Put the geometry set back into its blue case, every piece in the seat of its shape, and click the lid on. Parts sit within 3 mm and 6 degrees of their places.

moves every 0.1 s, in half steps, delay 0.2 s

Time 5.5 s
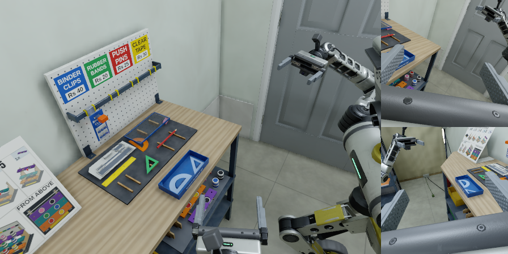C539 R589606447425507434434487574110e690640468 L519616329515507599598489486110e561663264

hold
R500496500 L500496500
R500484500e500484500 L500484500e500484500
R500468500e502468499 L500470500e500468500
R500456500e500458500 L500456500e500456500
R500448500e497454503 L500448500e496450501
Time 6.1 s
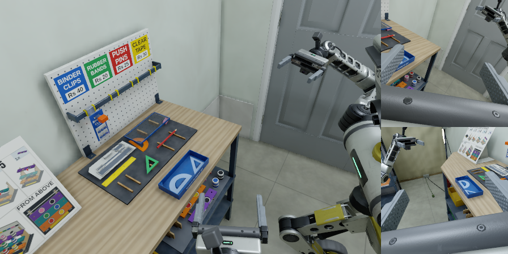C539 R589603447425507434434487574110e690639468 L519613329515507599598489486110e561662264

R500448500e497454503 L500448500e496452501
R500456500e500458500 L500456500e498458501
R500460500e500460500 L500460500e500460500
R500462500e502460499 L500462500e502460499
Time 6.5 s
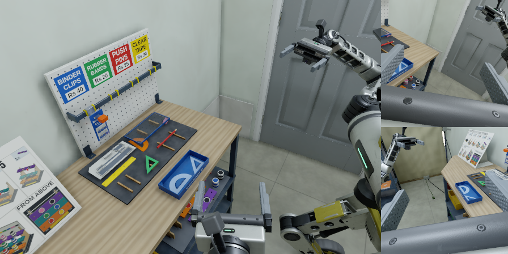C539 R589593447425507434434487574110e690629469 L519603329515507599598489485110e560652264

R500460500e500458500 L500458500e502458499
R500456500e500456500 L500456500e500456500
R500458500e500456500 L500458500e500458500
R500468500e503462497 L500468500e504466499
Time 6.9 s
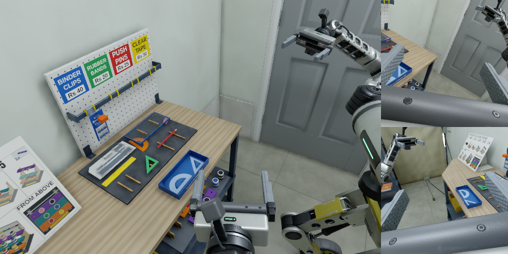C539 R589584447425507434434487574110e690620469 L519594329515507599598489485110e560643264

R500484500e505474494 L500484500e506478498
hold
hold
hold
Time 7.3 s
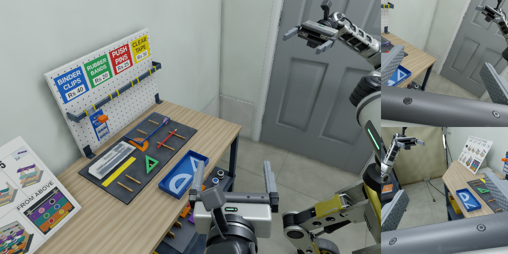C539 R589578447425507434434487574110e690612468 L519588329515507599598489486110e561636264

hold
R500498500
B504500501
B514500503
B528500506
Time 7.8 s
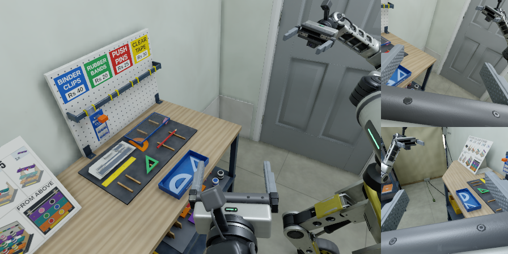C539 R589578447425507434434487574110e690612468 L519588329515507599598489486110e561636264

B541500510
B551501512
B558501514
B562501515
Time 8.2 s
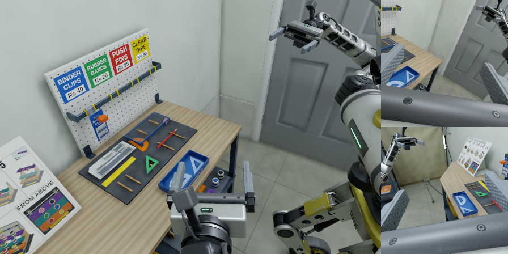C539 R575578448426507433432487573110e678612471 L507588329513507599599489488110e552636265

B563501515
B560501514
B553500512
B544500510
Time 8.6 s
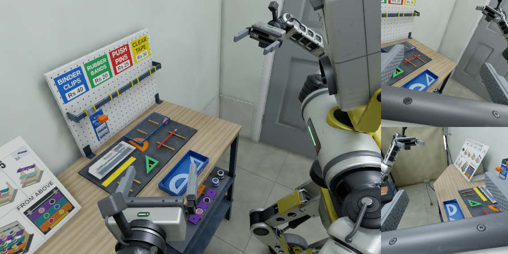C539 R545578450429507429429487569110e648612477 L482589328509507599599489492110e531636266

B532500508
B519500505
hold
hold
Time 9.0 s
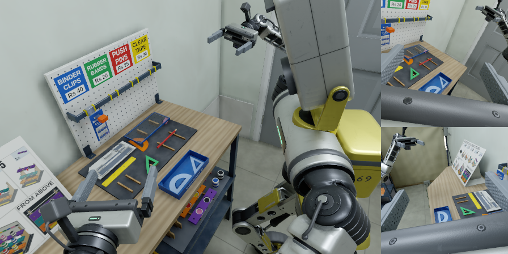C539 R525579451432507427427487567110e625612481 L466589327506507600599489495110e515636266

hold
hold
hold
hold
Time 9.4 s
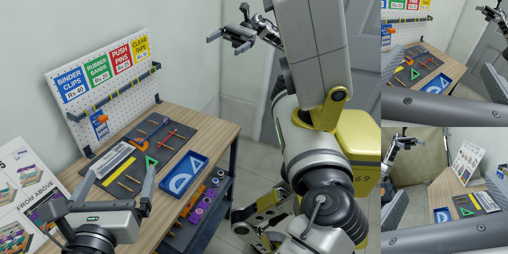C539 R525578451432507427427487567110e623612481 L466588327506507600599489495110e513636266

E499501
E486511
E462530
E437549
E427556
E441546
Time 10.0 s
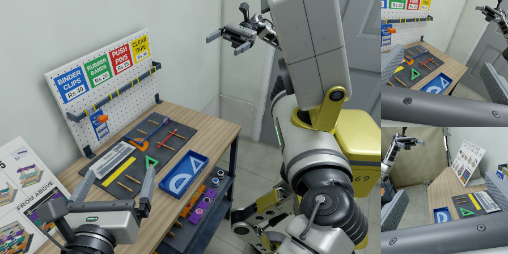C539 R525578451432507427427487567110e623612481 L466588327506507600599489495110e513636266

hold
hold
hold
hold
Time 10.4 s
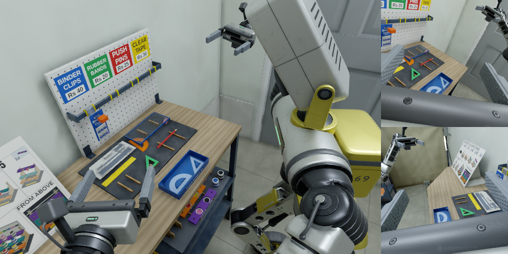C539 R525578451432507427427487567110e623612481 L466588327506507600599489495110e513636266

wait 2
R497502499
R486516492505496497500
R471532482511490496500
R453552469517484493500
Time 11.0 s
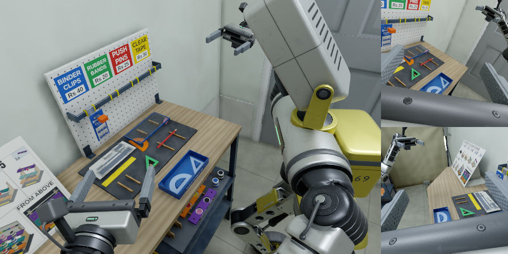C539 R524578451432507427427487567110e623612482 L466588327506507600599489495110e513636266

R439566461522480490500
R432572458525478491500
R431574459525480491491
R432574461526480490500
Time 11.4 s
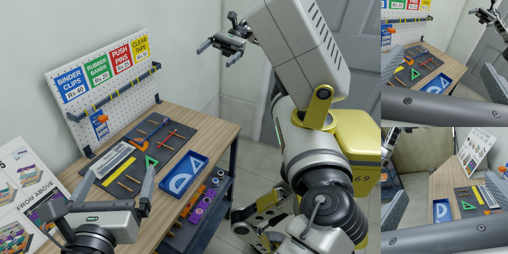C539 R515588445440519422420484557110e614608488 L466588327506507600599489495110e513636266

R432574461526478490482
R433574460524478489500
R433574460524480489486
R434572461526480490500
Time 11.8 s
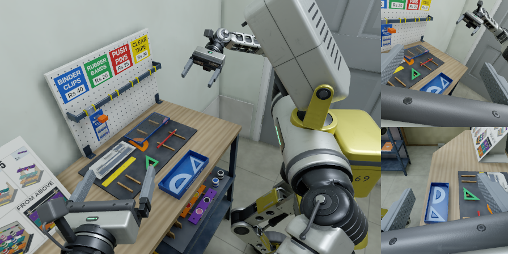C539 R501604436456538419410481540090e592605496 L466588327506507600599489495110e513636266

R433572462526478490487
R433572462526478490500
R433574462526480490487e383504472
R433574462526480490500
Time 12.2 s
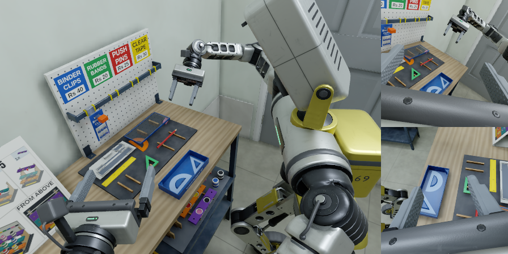C539 R486620428473555421404482521063e566608497 L466588327506507600599489495110e513636266

R433570462525478491486
R434572464525478491500
R432572465526478490487
R432570465525478491500
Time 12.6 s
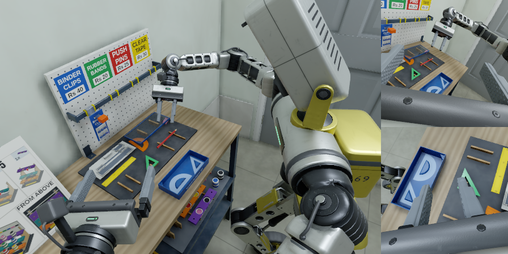C539 R472636420490571430401488502036e542609489 L466588327506507600599489495110e513636266

R436566465523480492495
R450554473519486494500
R465536483514490497500
R482516492506494499500
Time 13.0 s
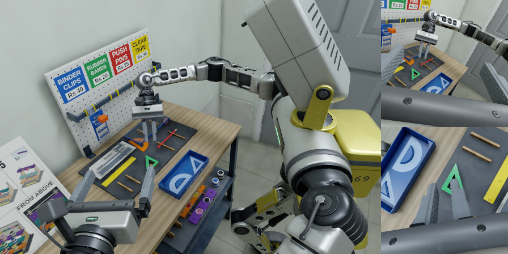C539 R458651412506582444401497485018e521611472 L466588327506507600599489495110e513636266

R494506497
hold
hold
R499516498
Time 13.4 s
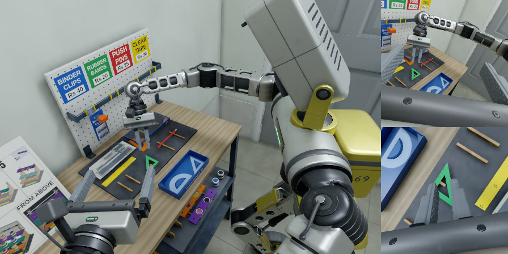C539 R453656410511586449402500479018e515611463 L466588327506507600599489495110e513636266

R499536494
R500554491
R500560491
R499556494
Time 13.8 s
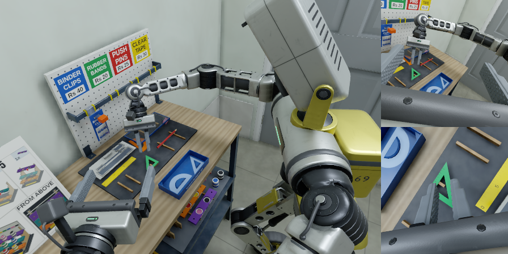C539 R453659409510586449402500480018e515613463 L466588327506507600599489495110e513636266

R500546496502502499500
R501532497
R500522500
hold
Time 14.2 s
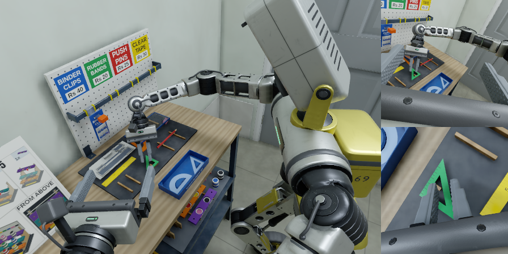C539 R453671408511586450402500480018e514618461 L466588327506507600599489495110e513636266

hold
hold
R500500500500500500489
hold
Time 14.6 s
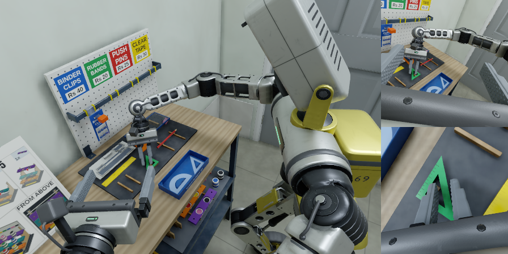C539 R453674408510586450402500480018e514620461 L466588327506507600599489495110e513636266

hold
hold
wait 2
R502482499
R504462500
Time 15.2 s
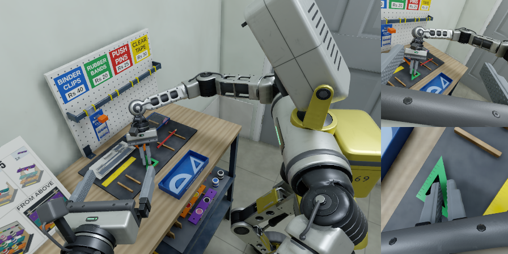C539 R453674408510586450402500480009e514620461 L466588327506507600599489495110e513636266

R527450503
R557452507e537472557
R582464511
R594476511
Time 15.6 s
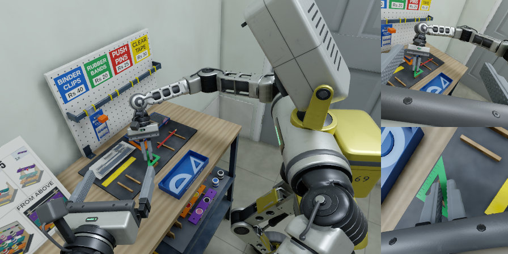C539 R457666408510586450402500480009e516617464 L466588327506507600599489495110e513636266

R600490510500502500500
R600498510
R600504510
R594506511499500498500
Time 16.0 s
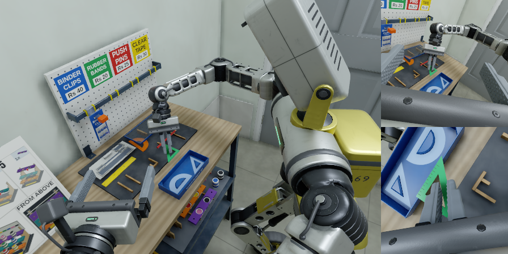C539 R477662410509586450402500482009e528613479 L466588327506507600599489495110e513636266

R576506508
R551504505
R527502503
hold
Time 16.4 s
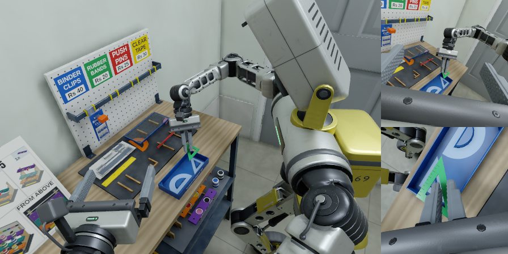C539 R494663412509586450402500482009e542614488 L466588327506507600599489495110e513636266

hold
hold
R500516488
R502532478e487504494
R502542476
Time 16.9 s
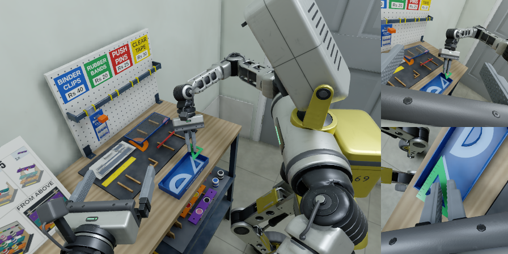C539 R497663413510586450402500482009e544614489 L466588327506507600599489495110e513636266

R501542481
R501540490
R501532497
R500518500
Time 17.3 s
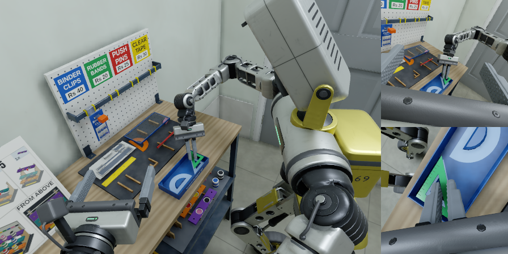C539 R497671408510586450402500482009e541616488 L466588327506507600599489495110e513636266

R500510500500500500505
hold
hold
hold
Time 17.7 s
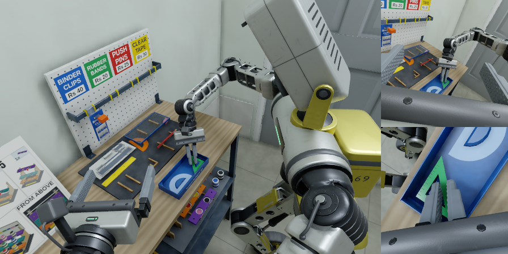C539 R497675408510586450402500481009e541618487 L466588327506507600599489495110e513636266

hold
hold
hold
hold
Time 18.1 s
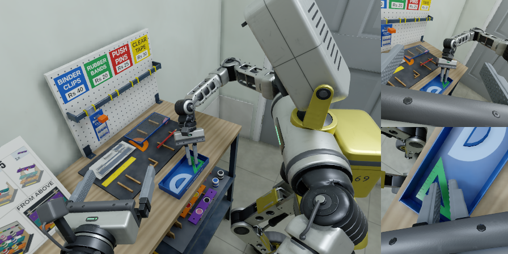C539 R497675408510586450402500482014e541618487 L466588327506507600599489495110e513636266

R500482500
R500462500
R497446502500502500500
R485442506498504501500
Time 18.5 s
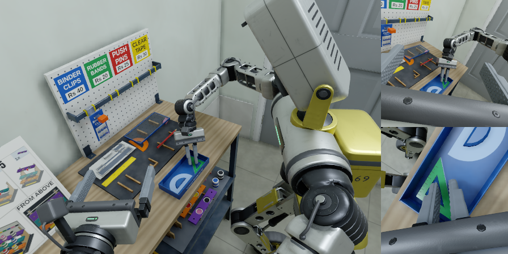C539 R497674408510586450402500482014e541617487 L466588327506507600599489495110e513636266

R455454518494514501500
R425472531491524500505
R409486538489530501500
R404492538489532501512
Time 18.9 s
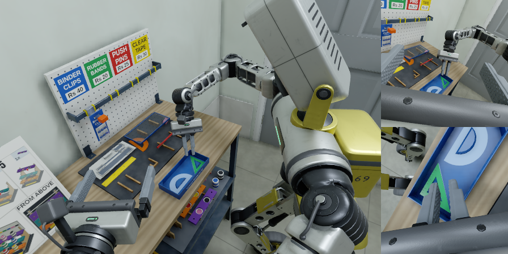C539 R493663410507585448401499486014e541614488 L466588327506507600599489495110e513636266

R403494539490532503500e486500492
R401496540489532504517e482498489
R402500542489532504500
R402504542490534503519
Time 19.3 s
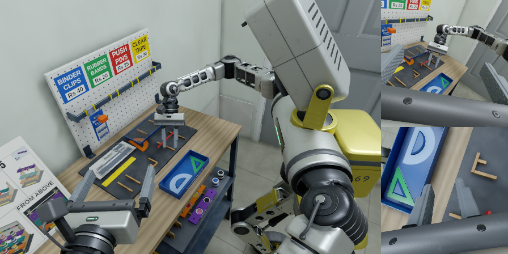C539 R473661418493581441400498509031e539615486 L466588327506507600599489495110e513636266

R404504541490534503500
R405502543490532503518
R405504543490532503500
R408504541490530503508
